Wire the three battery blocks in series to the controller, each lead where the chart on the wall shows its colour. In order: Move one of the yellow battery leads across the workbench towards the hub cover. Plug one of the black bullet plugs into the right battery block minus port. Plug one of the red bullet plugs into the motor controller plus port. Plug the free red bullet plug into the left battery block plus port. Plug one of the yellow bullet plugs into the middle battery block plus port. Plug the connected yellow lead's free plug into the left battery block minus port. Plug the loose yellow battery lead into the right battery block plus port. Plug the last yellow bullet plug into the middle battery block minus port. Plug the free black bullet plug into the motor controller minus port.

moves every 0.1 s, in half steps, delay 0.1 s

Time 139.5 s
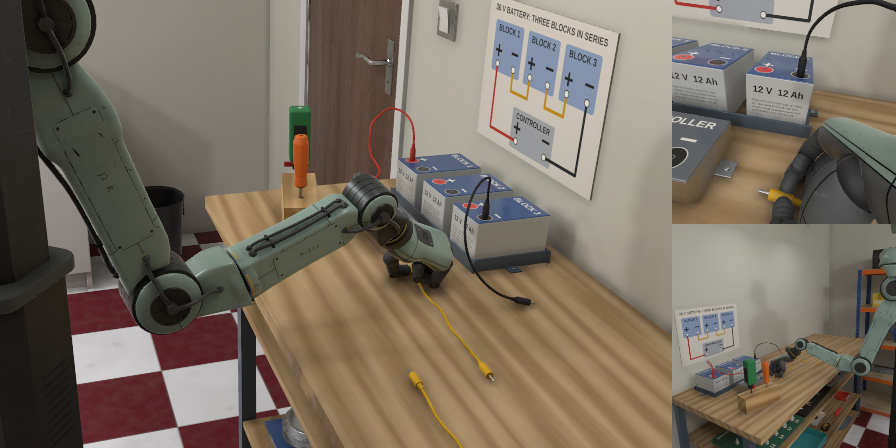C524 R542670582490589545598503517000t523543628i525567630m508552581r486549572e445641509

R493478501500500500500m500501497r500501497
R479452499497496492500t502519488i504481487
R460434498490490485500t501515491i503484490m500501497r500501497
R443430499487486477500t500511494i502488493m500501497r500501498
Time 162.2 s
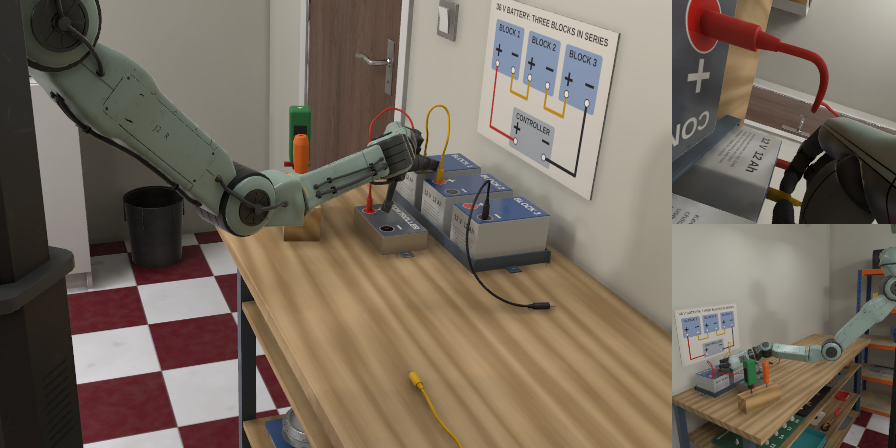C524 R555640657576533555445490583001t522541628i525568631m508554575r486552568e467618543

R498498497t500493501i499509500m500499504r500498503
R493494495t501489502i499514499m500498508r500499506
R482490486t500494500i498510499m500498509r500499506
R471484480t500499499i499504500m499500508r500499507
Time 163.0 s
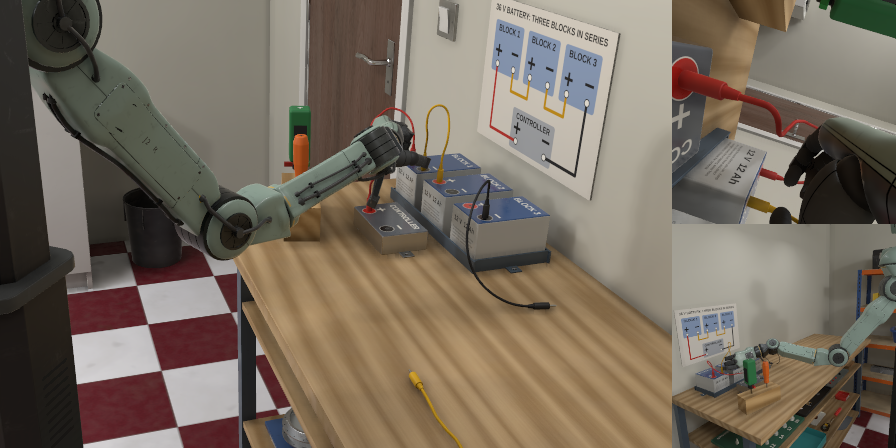C524 R547635650576534555444490583014t522533629i523580631m508553588r486549578e460627536

R497490438503506508500m500500501
R500496439508512517500
R502504432510516523500
R500510423511518527500
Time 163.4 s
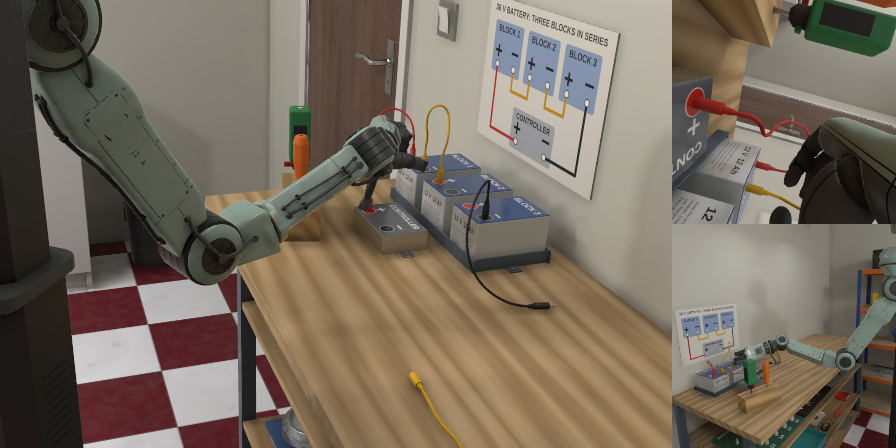C524 R546633637576537553449484585013t522533629i523579630m508552589r486549580e455632528

R501512418510518528500
R500514416510520528500
R500514419510520528500
R498514420510520528500
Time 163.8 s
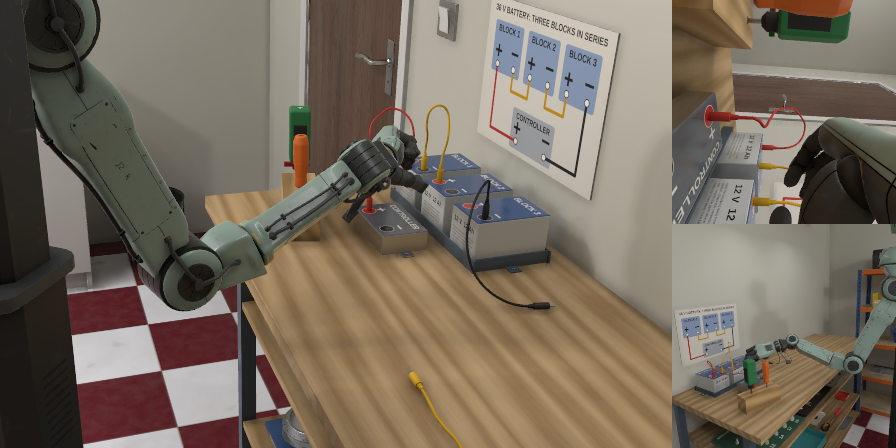C524 R546636618574549546466468589014t522533629i523579630m508552589r486549580e449638518

R500514419510520528500
R500516419510520528500
R500514419508522527500
R500514419508522527500
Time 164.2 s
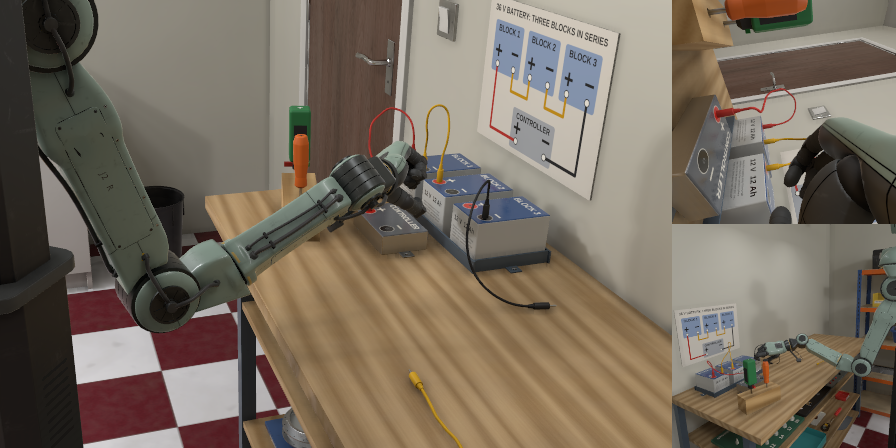C524 R545639600568562539488456589014t522533629i523579630m508552589r486549580e442642510

R500514419510522528500
R500514419510522528500
R500514419508520527500
R498516420508520527500
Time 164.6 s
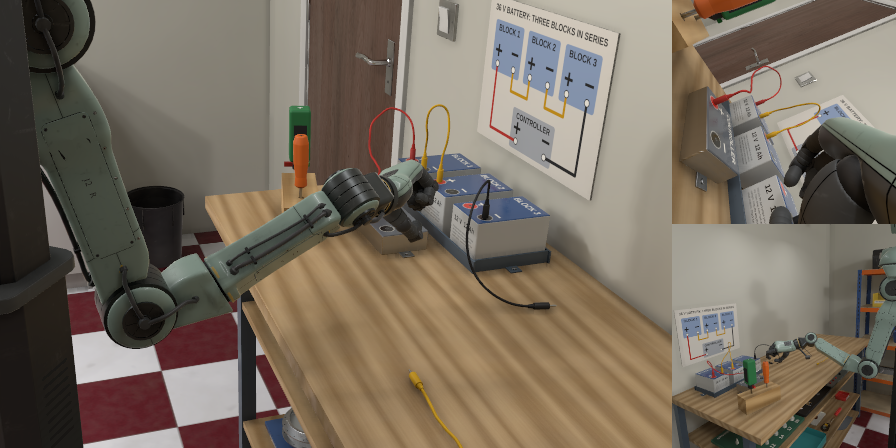C524 R545643582560573534513450586014t522533629i523579630m508552589r486549580e436644503

R498514420508522527500
R498514420508522527500
R498514420507522528500
R498516420507522528500
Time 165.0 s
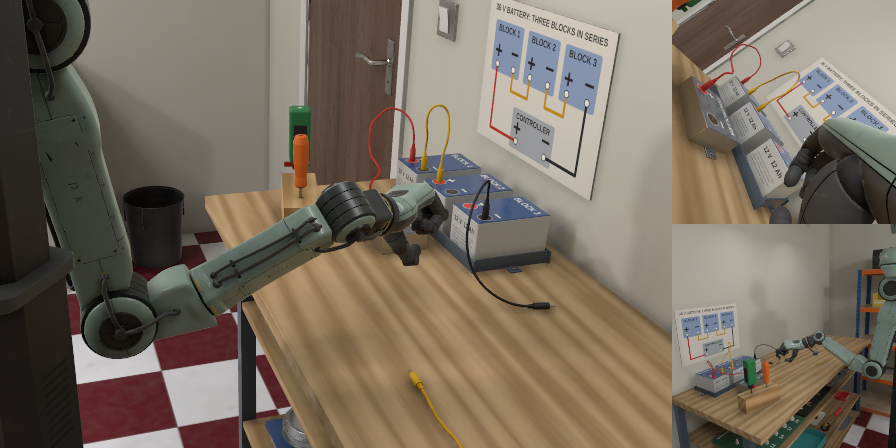C524 R544646564549582531536449578014t522533629i523579630m508552589r486549580e431645499

R501516420508522527500
R499514422508522527500
R498516420507522528500
R498516420508522529500
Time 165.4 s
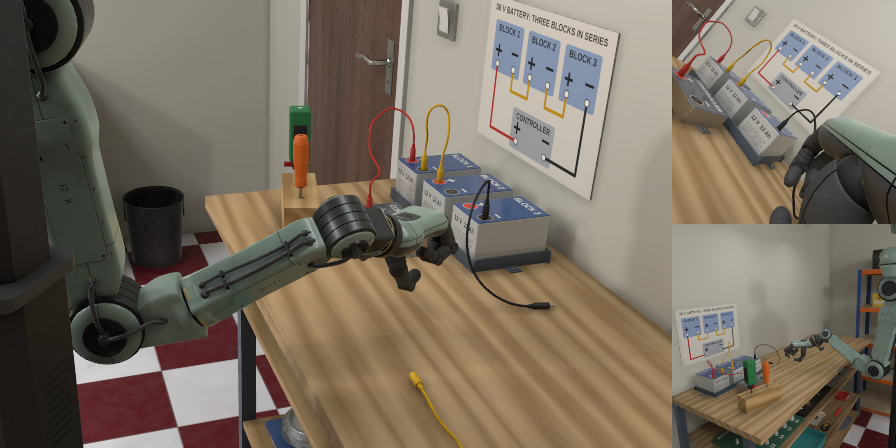C524 R543650546536589530558454567014t522533629i523579630m508552589r486549580e429645497

R500516419510520528500
R500516419508520527500
R500516419507522528500
R497514418507522528500
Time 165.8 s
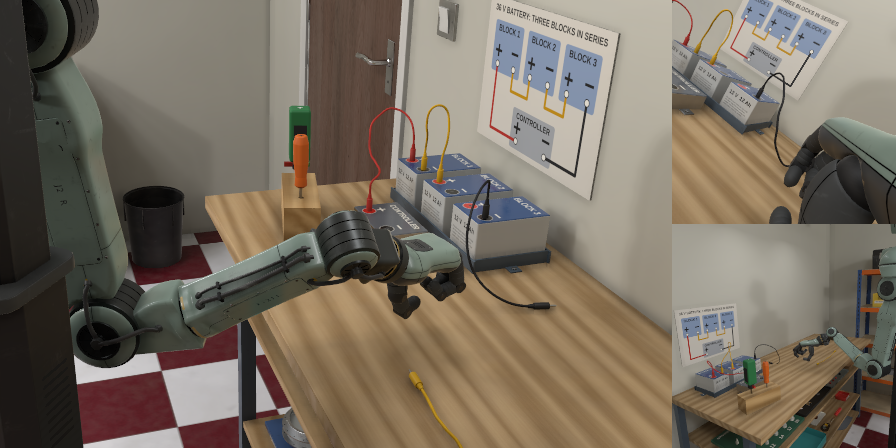C524 R542654528522592532577464553014t522533629i523579630m508552589r486549580e430645494

R497514418507520528500
R498516417507520528500
R498516417510522528500
R498516417510522528500
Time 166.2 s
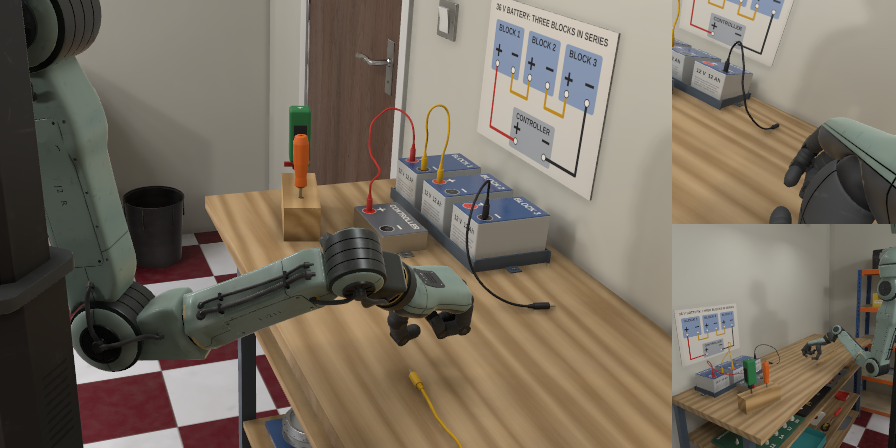C524 R540657510507593535590479537014t522533629i523579630m508552589r486549580e434645491

R496516417507520528500
R495514420505520526500
R498512436506516521500
R498508453504512515500
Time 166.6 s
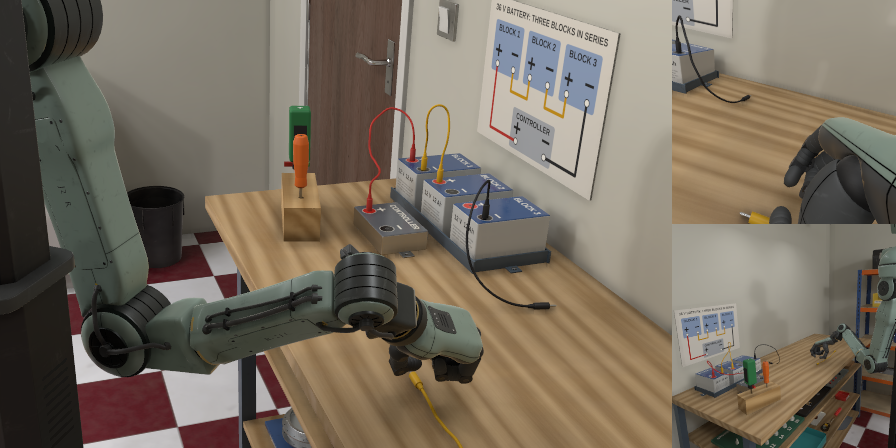C524 R539660492494591542598497520014t522533629i523579630m508552589r486549580e439643486

R499506476502506509500
hold
hold
hold
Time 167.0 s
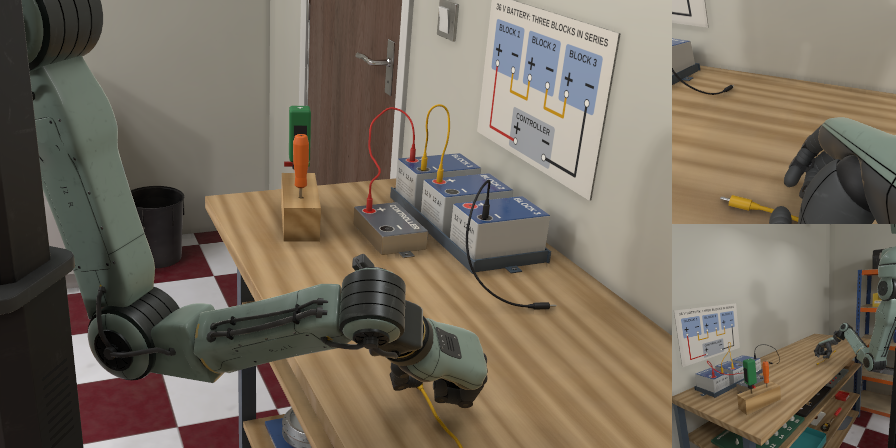C524 R539662486490589545599503515014t522533629i523579630m508552589r486549580e442642484

R494508525496494501500
R490518549494488499500
R489528554494486499500
R492532545494488499500
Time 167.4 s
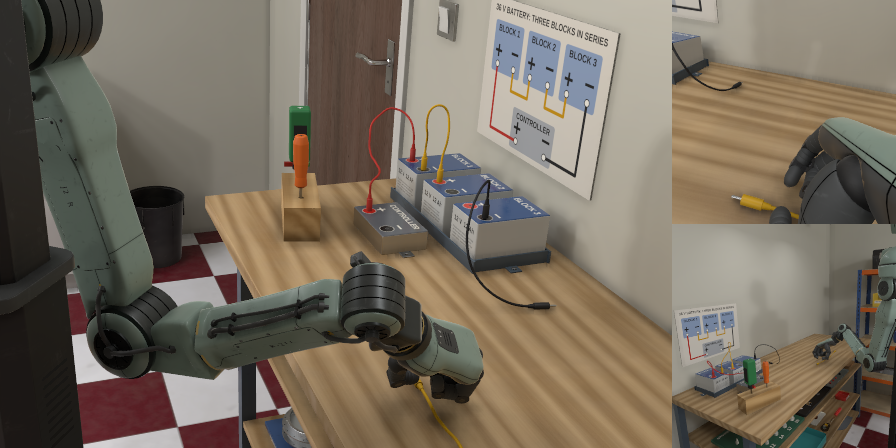C524 R538664491488590542598504519014t522533629i523579630m508552589r486549580e440643486

R495532527497492500500
R497526510
R498514501
hold
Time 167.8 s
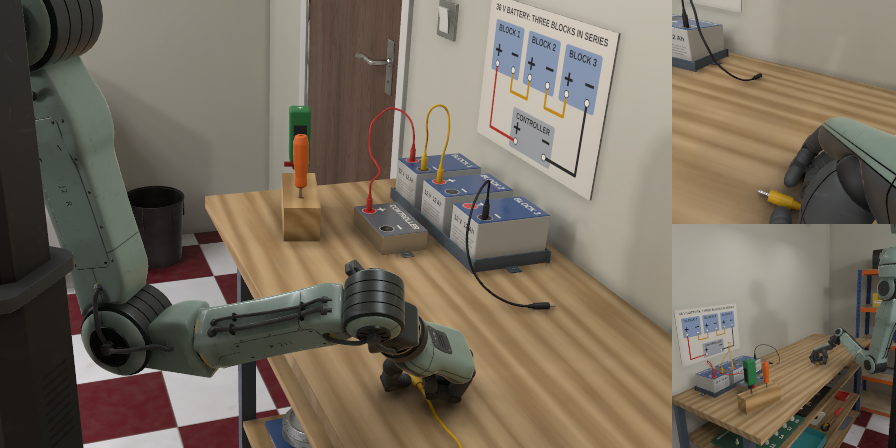C524 R536670497486591539597504526013t522533629i523579630m508552589r486549580e438643488

hold
Rt500503500i500498501
Rt500505500i500496501
hold
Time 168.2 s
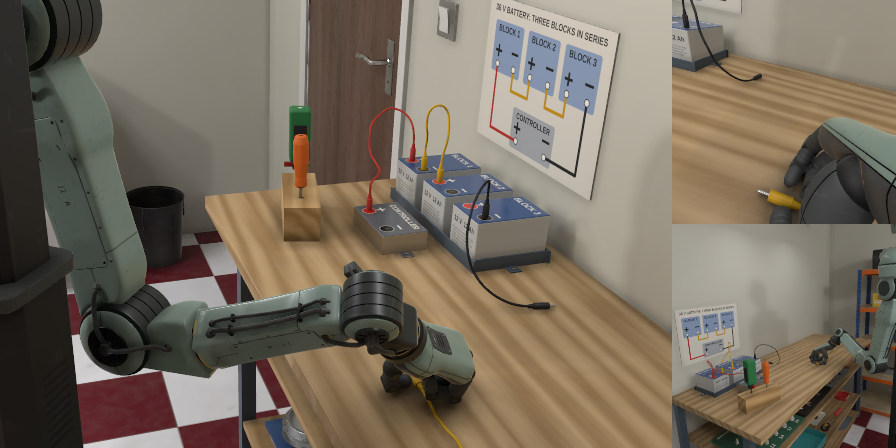C524 R536670497487591539597503525012t522535629i524579630m508553589r486549580e438644488

Ri500496501
Ri500496501
Rt500501500i500496501
Rt500502500i501496500
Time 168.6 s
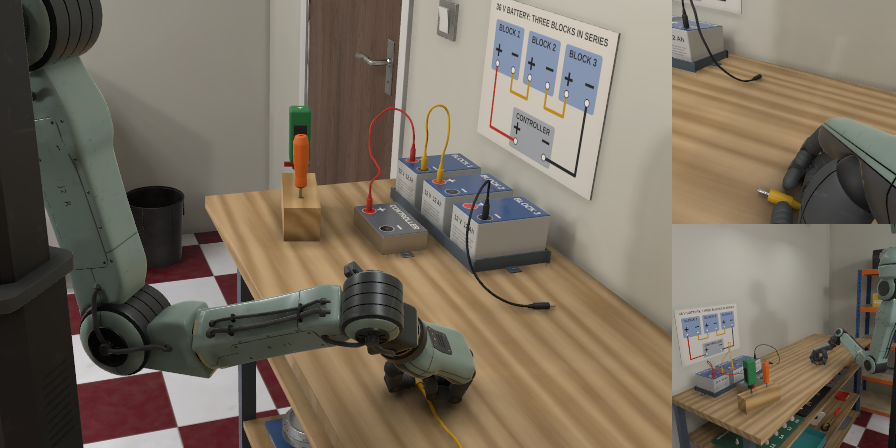C524 R537670497487591539597503525006t522539629i524574630m508553589r486549580e438644488

Rt500502500i501496500
Rt500503500i500496500
Ri500496501
Rt500503501i500496501
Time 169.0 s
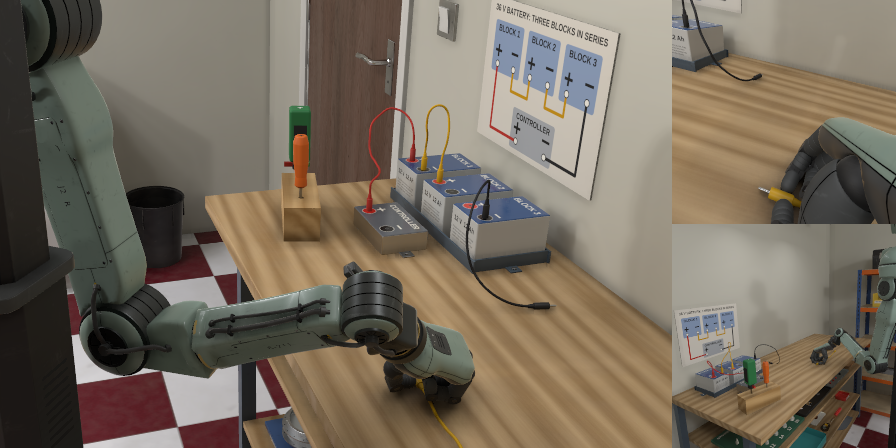C524 R536670497487591539597503525001t523541628i525569630m508553589r486549580e438644488

Rt500502499i500498499
R498508501t501510494i502491494m500500497r500500497
Rt502518489i503484489m500500496r500500496
Rt502520489i503482489
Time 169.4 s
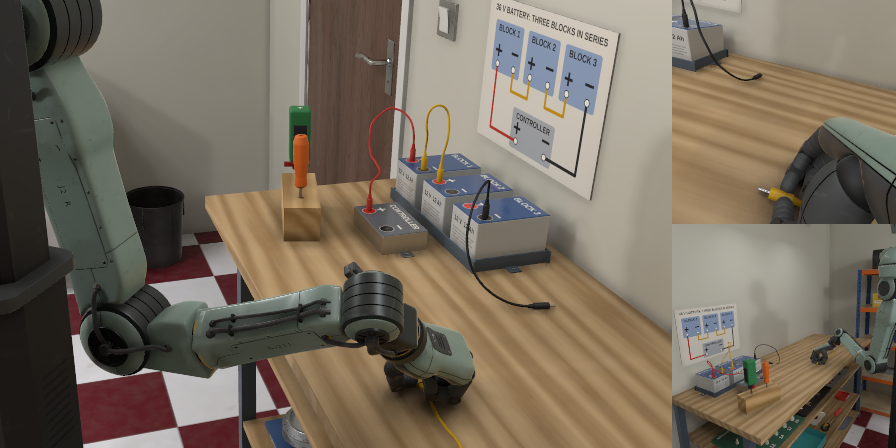C524 R536670497486591539597504525000t523543627i525567629m508553588r486549578e438644488

Rt502520489i503481489m500500496r500500497
Rm500500496r500500497
Rt502520489r500500497
Rm501500496r500501497
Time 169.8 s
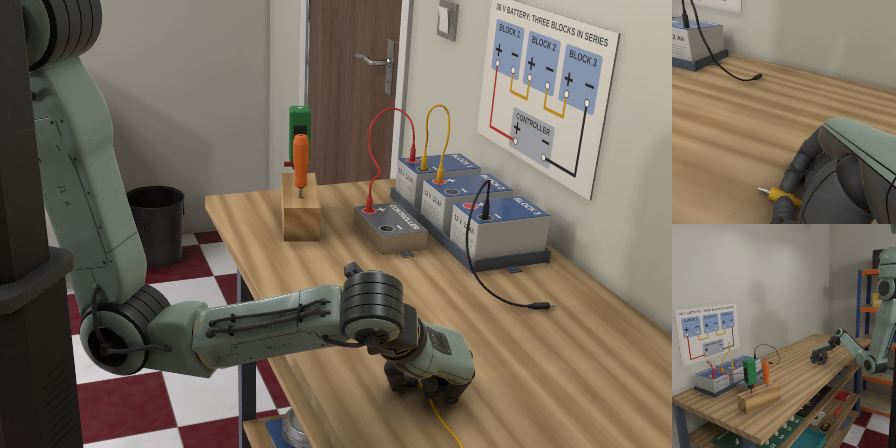C524 R536670497486591539597503526000t523543627i525567629m508553583r486549574e438644488

R497502500r500501497
R498490504m500500496r500501497
R497474512
R495452532499500498500t502518490i503482489m500501497r500501497
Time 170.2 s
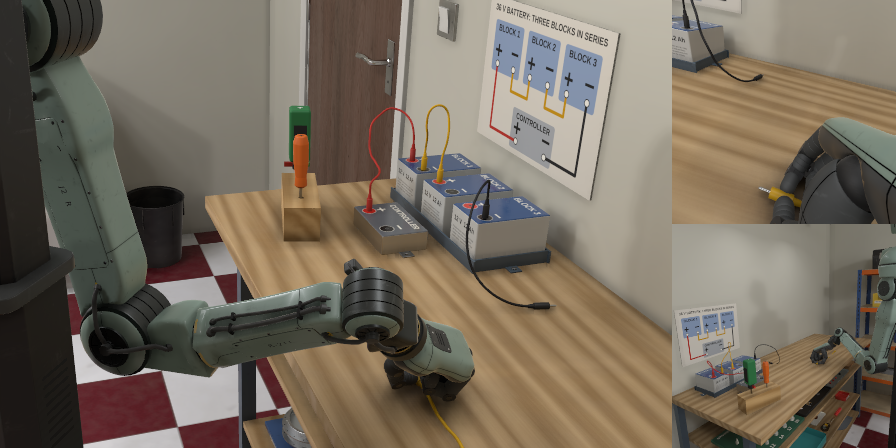C524 R536669498486591539597504525000t523544628i525567630m508553578r486550570e438644488

R491438550497498492500t502514493i503486492m500501497r500501497
R486434567490494485500t501512493i502487492
R485438575486490476500t502515492i503485491m500501499r500501499
R487446574484490470500t502517490i503484489
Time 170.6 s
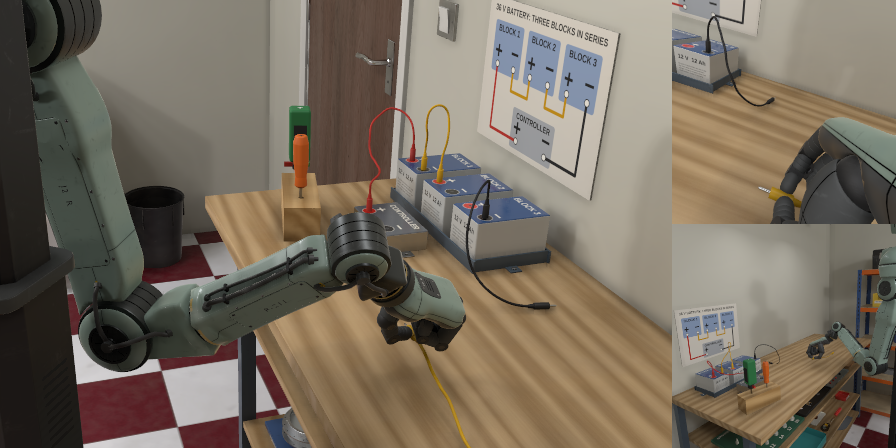C524 R534655510493594533596497528000t523544628i525567630m508554575r486551567e436644491

R486454570485490468500t503519489i504482488
R487460564487492467500t503520488i504481487
R489464560487494467500t503518490i503482488
R489466557487494467500t503520488i504481487
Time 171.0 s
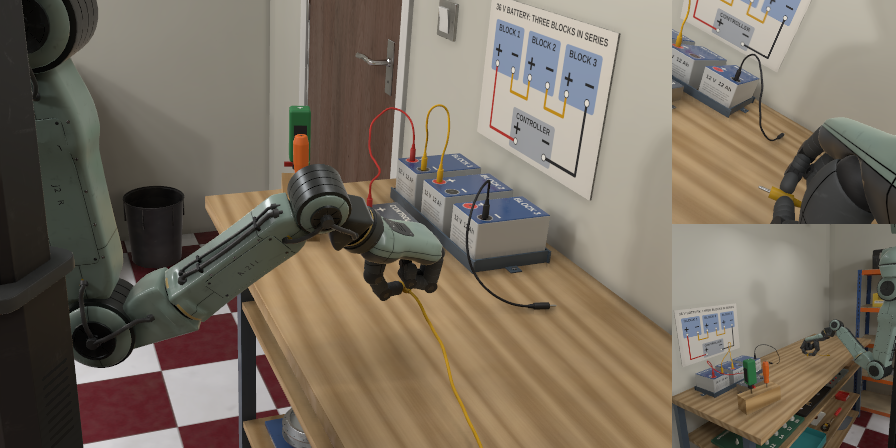C524 R532646524515596522591477536000t522544628i525567630m508554575r486552567e428645495

R489468554488494466500t503518490i504483489
R490470551488496466500t503519489i504482488
R490472551488498466500i504481488
R488472550488498466500
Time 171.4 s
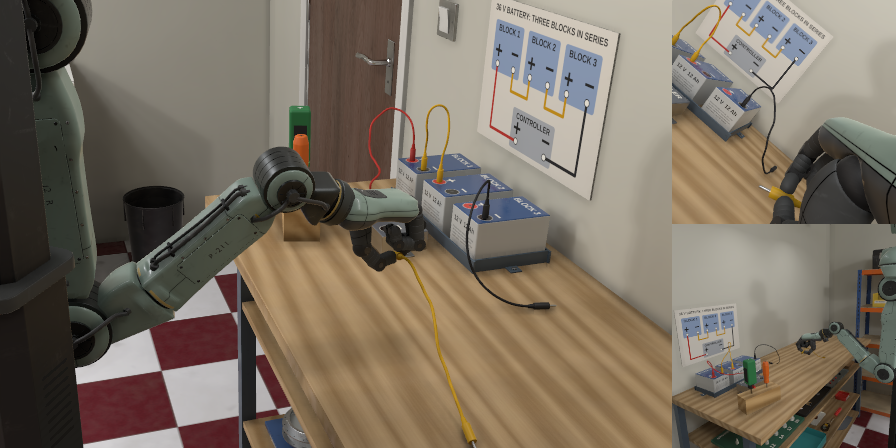C524 R531638536539591513581459542000t523544628i525567630m508554575r486552567e418646496

R490472549488500466500
R492474547488502466500
R490474549487502464500
R490474549487502464500
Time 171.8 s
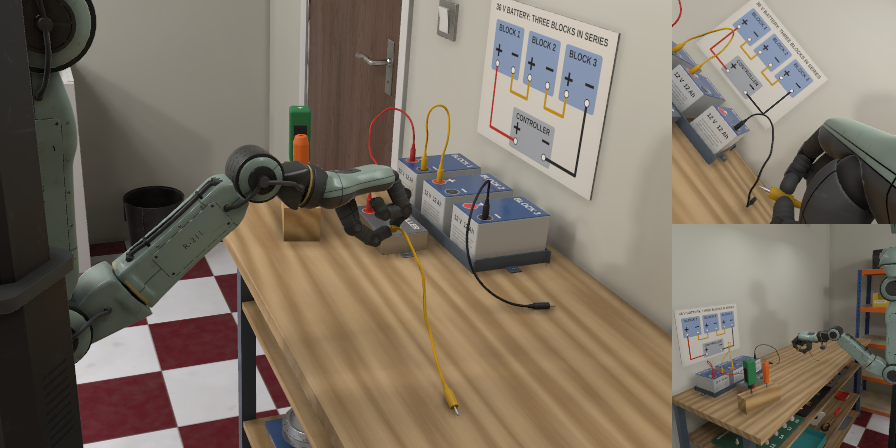C524 R530631546561579504569444546000t523544628i525566630m508554575r486552567e410646492

R492474547488502466500
R492476545488504469500
R493478543488504469500
R493476543488506469500i504483489
